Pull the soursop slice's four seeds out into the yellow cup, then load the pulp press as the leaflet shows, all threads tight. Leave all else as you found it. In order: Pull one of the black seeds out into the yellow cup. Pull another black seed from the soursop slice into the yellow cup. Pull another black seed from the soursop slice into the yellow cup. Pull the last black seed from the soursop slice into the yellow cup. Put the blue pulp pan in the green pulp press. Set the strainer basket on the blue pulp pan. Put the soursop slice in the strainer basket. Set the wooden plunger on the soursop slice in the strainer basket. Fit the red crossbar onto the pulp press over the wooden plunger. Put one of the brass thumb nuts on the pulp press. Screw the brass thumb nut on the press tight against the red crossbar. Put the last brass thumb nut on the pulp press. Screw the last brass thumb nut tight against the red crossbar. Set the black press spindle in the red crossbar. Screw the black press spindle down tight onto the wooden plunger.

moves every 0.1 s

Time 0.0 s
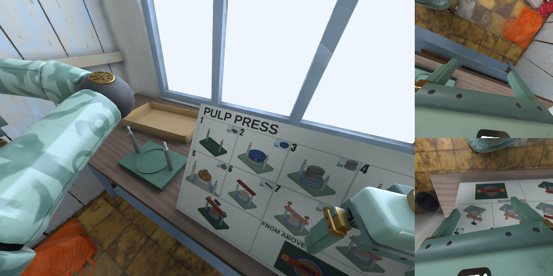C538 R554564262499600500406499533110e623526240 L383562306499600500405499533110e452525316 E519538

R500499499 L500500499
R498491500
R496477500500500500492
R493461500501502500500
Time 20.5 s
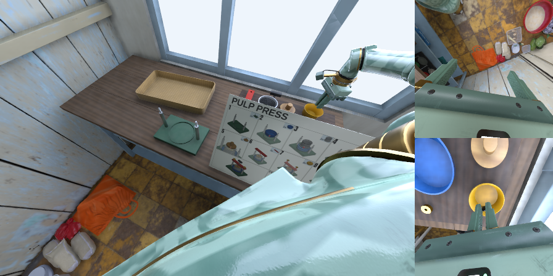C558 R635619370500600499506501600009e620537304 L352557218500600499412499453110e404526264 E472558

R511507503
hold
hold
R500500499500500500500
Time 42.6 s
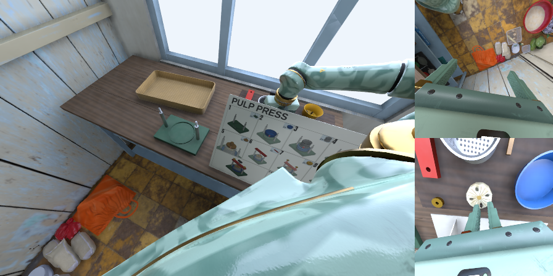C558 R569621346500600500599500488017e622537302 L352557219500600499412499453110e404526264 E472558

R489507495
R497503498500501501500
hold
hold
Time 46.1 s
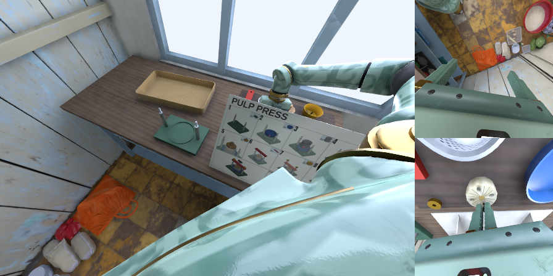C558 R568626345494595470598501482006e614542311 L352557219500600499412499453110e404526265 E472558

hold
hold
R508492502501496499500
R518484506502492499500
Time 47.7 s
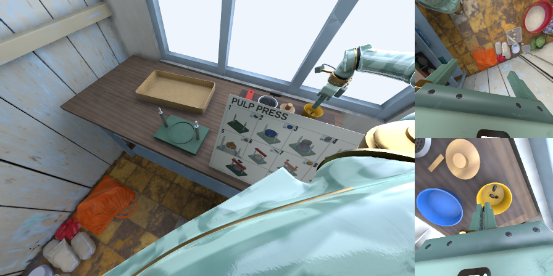C558 R630619369500600498572501570006e622537302 L352557218500600499412499453110e404526264 E472558

R509507504
R503502501
hold
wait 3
R499500500
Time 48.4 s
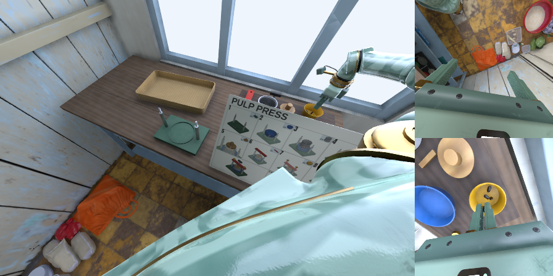C558 R633621370500600500570500572006e621539303 L352557218500600499412499453110e404526264 E472558

hold
hold
hold
R499513499
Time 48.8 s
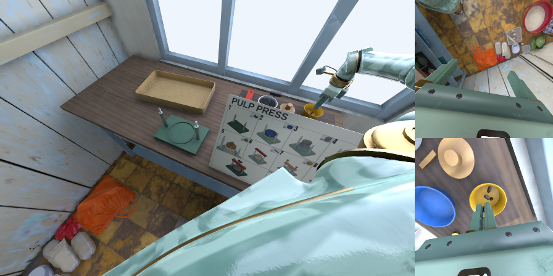C558 R632621370500600500570500572006e621539303 L352557218500600499412499453110e404526264 E472558

R499525499
R499529499
R500523499
R500513499
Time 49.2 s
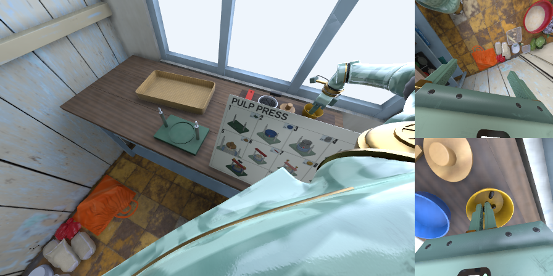C558 R632632370500600500570500572006e618543307 L352557218500600499412499453110e404526264 E472558

R500504499500500500510
R500500500500500500509
hold
hold
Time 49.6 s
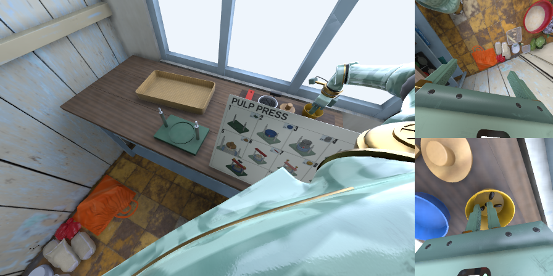C558 R632633370500600500570500572015e617543307 L352557218500600499412499453110e404526264 E472558

hold
hold
hold
hold
R500486499
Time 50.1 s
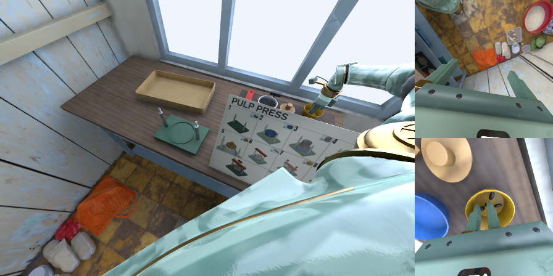C558 R632633370500600500570500572015e617543307 L352557218500600499412499453110e404526264 E472558

R498472499500502500503
R489465496502516497500
R477468492503532495504
R467478489503543493500
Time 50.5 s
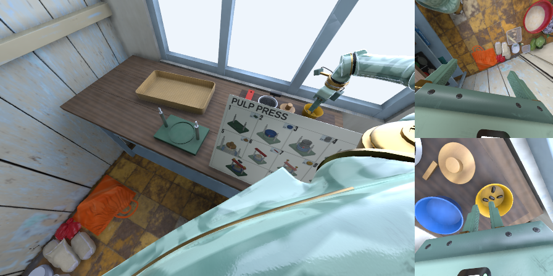C558 R627621368503600502584496554022e623537300 L352557219500600499412499453110e404526264 E472558

R460489487503550492504
R457498486501553490500
R456503485500553490500
R455506483498553491500
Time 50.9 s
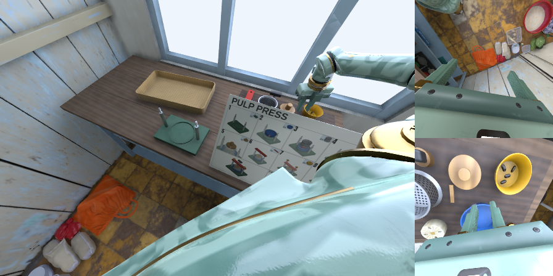C558 R610618362516599497597484485026e623536300 L352557218500600499412499453110e404526264 E472558

R456507483497550492500
R465510487497538494500
R477513491498524497500
R489509495498511499500
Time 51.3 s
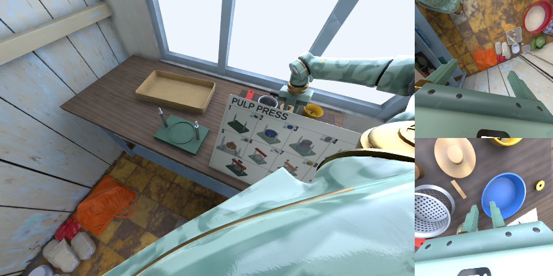C558 R595623357519597484573475436026e618541307 L352557218500600499412499453110e404526264 E472558

hold
R500500499
hold
hold
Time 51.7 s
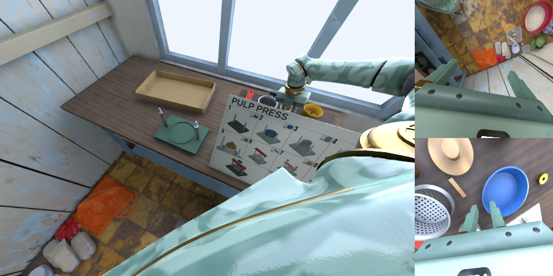C558 R594624356519597482571474435026e617541308 L352557218500600499412499453110e404526264 E472558

Re500495501
R500500500
Re499494502
R500501499
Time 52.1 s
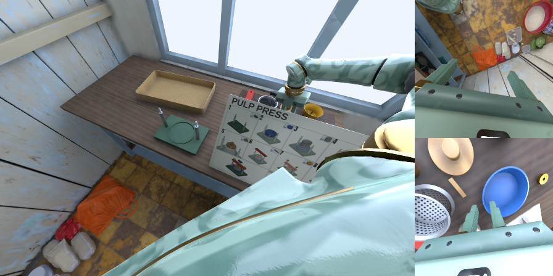C558 R594624357519597482571474435026e617540309 L352557218500600499412499453110e404526264 E472558

Re499494502
R499500499
R499499500500500501500e499492503
R499501498e499492502
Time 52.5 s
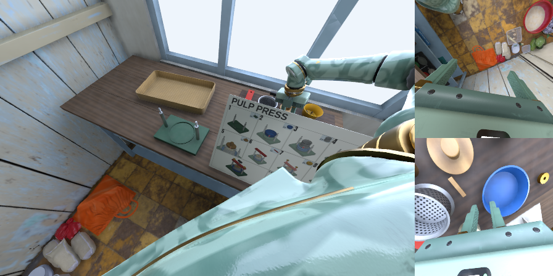C558 R594624357519597482571474435026e616538310 L352557219500600499412499453110e404526264 E472558

Re498492503
hold
hold
hold
hold
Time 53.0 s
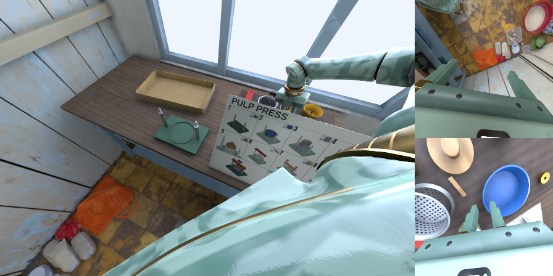C558 R594624357519597482571474435026e615536310 L352558219500600499412499453110e404526264 E472558

R503510498
R506520497500501499500
R506522496
R504517497e499508500
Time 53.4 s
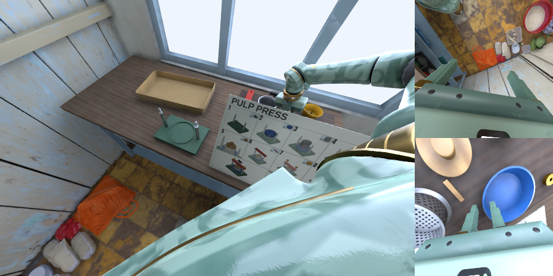C558 R595630356519596482570473434026e614537312 L352557219500600499412499453110e404526264 E472558

R502509498
hold
hold
R500499499501500500496
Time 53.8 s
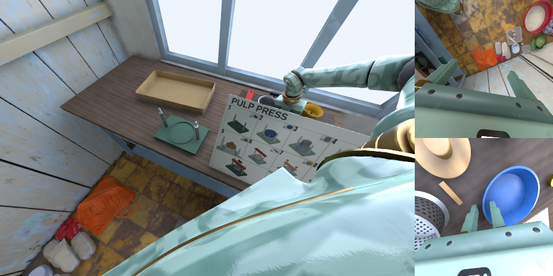C558 R596633355519596482570474434026e614539312 L352557219500600499412499453110e404526264 E472558

hold
R501500500500500500496
R500500500
R500500500500500500496
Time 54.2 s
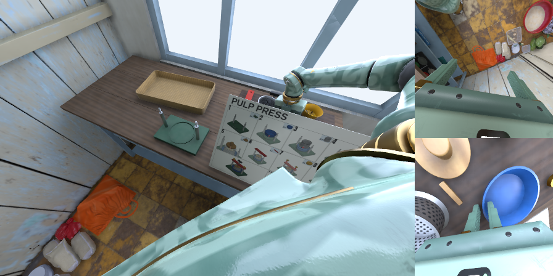C558 R596633355519597482571474434018e614539312 L352557219500600499412499453110e404526264 E472558

hold
R501499499500500500496
hold
R500500500500500500497
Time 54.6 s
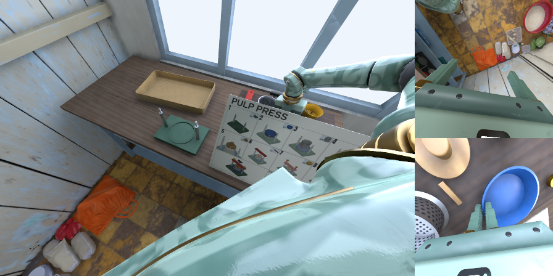C558 R596633355519597482571474434009e614539311 L352557219500600499412499453110e404526264 E472558

hold
R500500500500500500497
hold
hold
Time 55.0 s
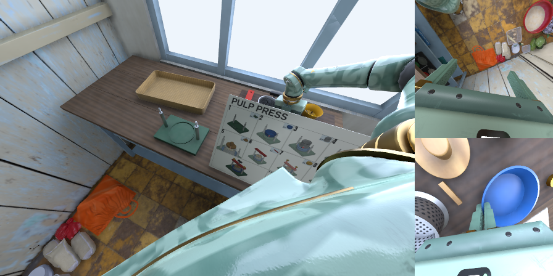C558 R596633355519596482570474434005e614539312 L352558219500600499412499453110e404526264 E472558

R500500500500500500505
hold
hold
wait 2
R498486500
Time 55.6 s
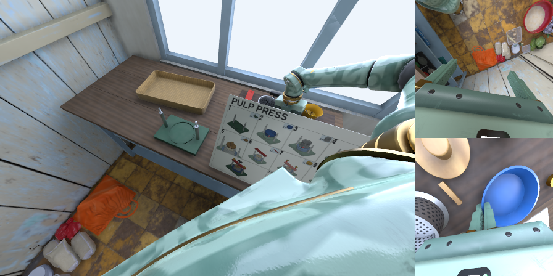C558 R596633355519596482570474434005e614539312 L352557219500600499412499453110e404526265 E472558

R495472502500498501500
R486460506500493500500
R475456512500487500500
R461462519500482500500
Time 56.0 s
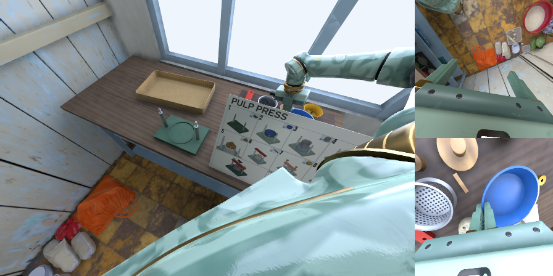C558 R590618358520597485577474441005e616536310 L352557219499600499412499453110e404526265 E472558

R451473523499480500500
R445485525499480500500e463489534
R443493526500480500500
R443497526501480500500
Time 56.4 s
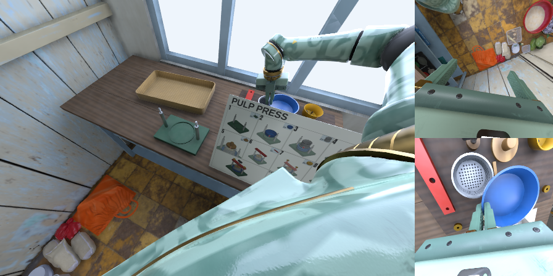C558 R568610368524596490590474466005e601532323 L352557218500600499412499453110e404526264 E472558

R443500525500480500500
R443502525500480500500
R442502525500480501500
R441502522500480501500
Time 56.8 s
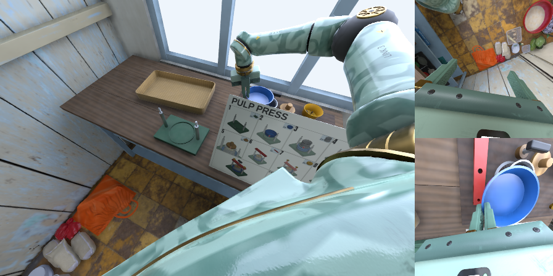C558 R544611379526596497596474494005e580532333 L352557218500600499412499453110e404526264 E472558

R440502518501480501500
R439503513501480500500
R438502508501480500500
R438502501500480500500
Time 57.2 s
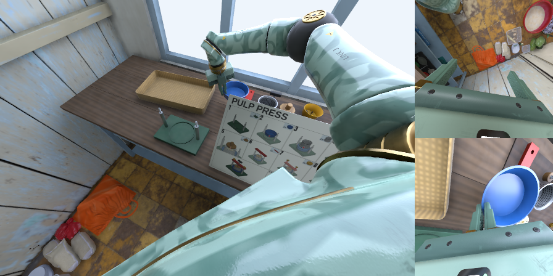C558 R518612385526596505594474522005e557535337 L352557218500600499412499453110e404526264 E472558

R439502493500480501500
R442503481500480501500
R447502471501480501500
R454501461501480500500
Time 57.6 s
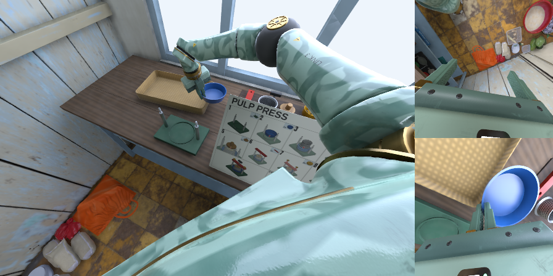C558 R493613378523597513584474548005e540536335 L352557218500600499412499453110e404526264 E472558

R461500453500480500500
R467501447500480500500
R472501445500480501500
R475501443499480500500
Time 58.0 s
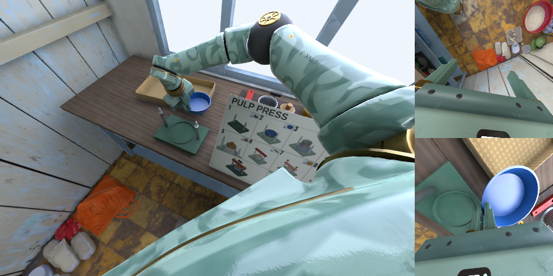C558 R478614356518596520566474570005e536534334 L352557218500600499412499453110e404526264 E472558

R476502443499481500500
R477508446500481500500
R479515452500482500500
R486520467500489500500
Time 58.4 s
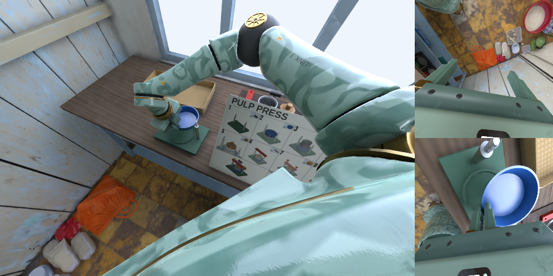C558 R469618334512596523544474586005e528535332 L352557219500600499412499453110e404526264 E472558

R493520482500496500500
R498513493
hold
hold
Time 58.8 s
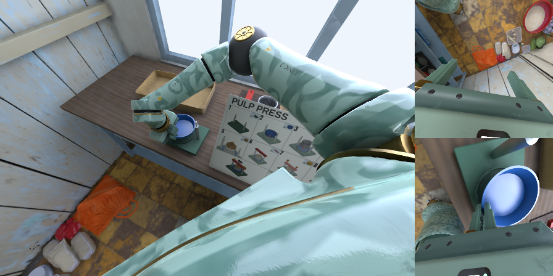C558 R467623329511597524541474588005e525539330 L352557218500600499412499453110e404526264 E472558

R501499500500500500500
R500501500
R499506500
R497512500
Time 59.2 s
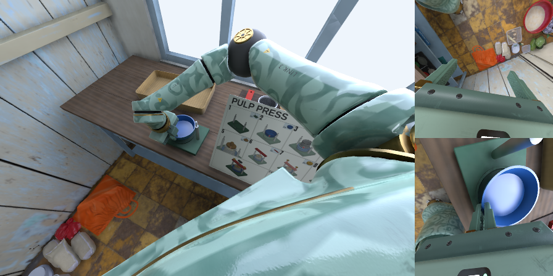C558 R466625329511597523541474588005e524540330 L352557218500600499412499453110e404526264 E472558

R498513500
R499510500
R500505500
hold
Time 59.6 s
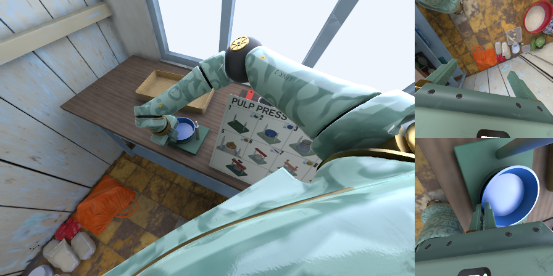C558 R466629329511597524540474588005e523543329 L352557218500600499412499453110e404526264 E472558

hold
hold
hold
R501499499
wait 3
R501499500500500500515
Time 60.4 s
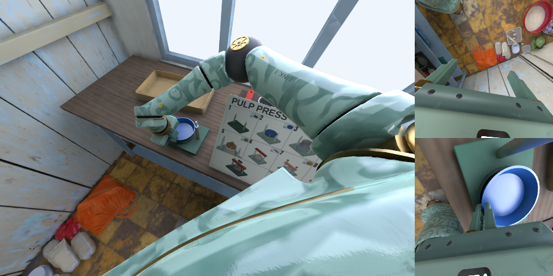C558 R466629329511597523541474588005e523543329 L352557218500600499412499453110e404526264 E472558

hold
hold
hold
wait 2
R499487497
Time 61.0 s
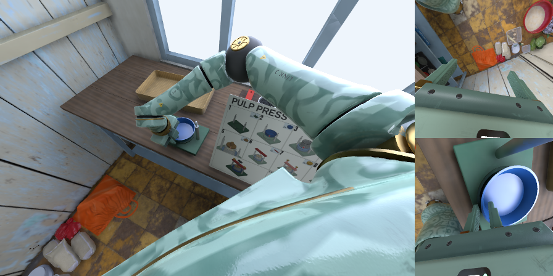C558 R466629329511597523540474588020e524543329 L352557218500600499412499453110e404526264 E472558

R499473496500500500511
R508464504499498501500
R520465515498495501513
R532471529497493501500
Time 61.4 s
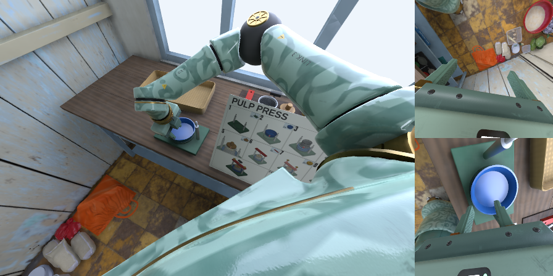C558 R471615333509597522537476590044e530534332 L352557219500600499412499453110e404526264 E472558

R540479539496493501514
R544485542496493501500
R546487541497493501514
R549489538497492501500
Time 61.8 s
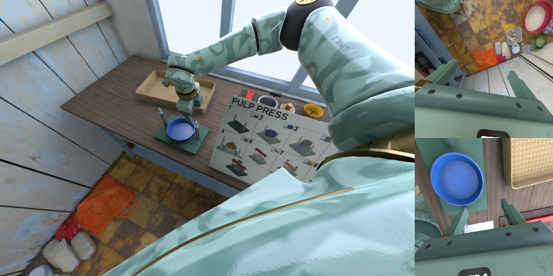C558 R489608350505598518527481594072e552528337 L352557218500600499412499453110e404526264 E472558

R552491535496492501513
R554494531496493501500
R556495528497493501514
R558497524497493500500
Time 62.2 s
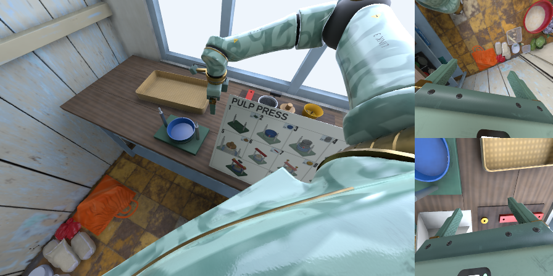C558 R513606363502599513517487598099e574526335 L352557218500600499412499453110e404526264 E472558

R559498521496492500511
R560500518496492500500
R562501516496493500500
R562501515497493500500
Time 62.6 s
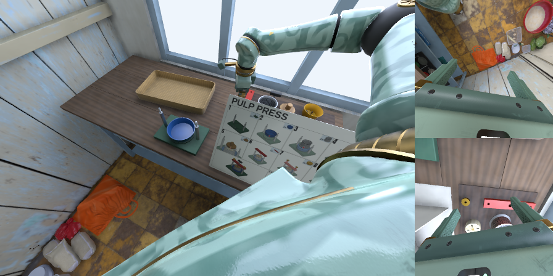C558 R538606371500600508506492600110e593527328 L352557218500600499412499453110e404526264 E472558

R562503513497492500500
R562503512496492500500
R561504512496493500500
R559510512497493499500
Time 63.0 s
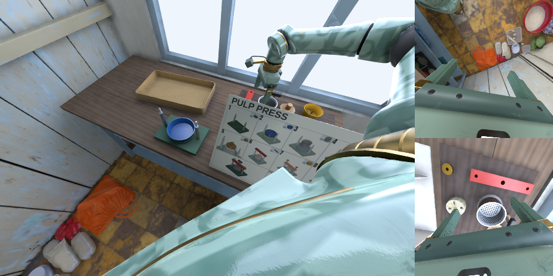C558 R564608377499600502495498600110e605530320 L352557218500600499412499453110e404526264 E472558

R553517510497493499500
R537521507498495500500
R519521503
R506514501
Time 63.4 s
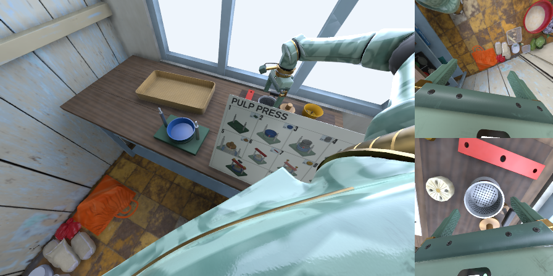C558 R578616379499600500490500599110e607533318 L352557218500600499412499453110e404526264 E472558

hold
hold
hold
hold
R499508500
